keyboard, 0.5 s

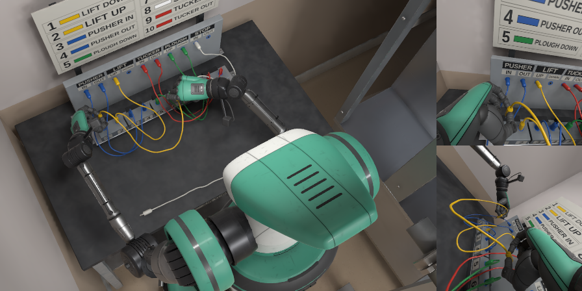R -49 1334 746, -48 82 32, -88 -43 -21, 2, tips 18 35 106, 19 58 108, 6 45 63, -10 43 56, -22 42 51. L -281 1362 684, 49 69 53, 71 4 -71, 2, tips 18 -34 106, 18 -58 108, 6 -45 63, -10 -43 55, -22 -42 51. Base. Camera 1492, 6 91 40, 100 -7 0

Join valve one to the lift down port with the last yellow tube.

R> a87 r6 w15 i4 q6 j19 x2 L> a1 f48 w2 l2 x2 thumb 1 -5 -4 index 0 4 -2
